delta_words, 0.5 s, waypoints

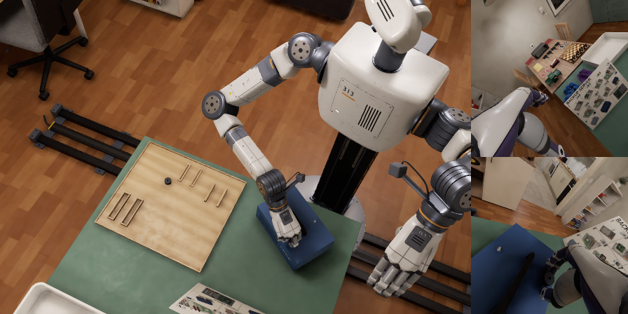R 206 1374 528, 1 100 -4, 51 -4 -86, 27, tips 15 26 124, 23 68 126, 6 68 126, -9 41 58, -22 40 53. L 336 884 285, 0 100 0, 62 0 79, 96, tips 15 12 123, 21 -106 124, 4 -106 125, -13 -107 122, -28 -104 102. Base. Camera 1487, 2 86 51, 100 -3 0

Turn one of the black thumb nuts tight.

R left 3 up 1 near 3 ccw 56 close 4t500504500i500495500m500495500r499499508l501499507 L right 0 B500500500
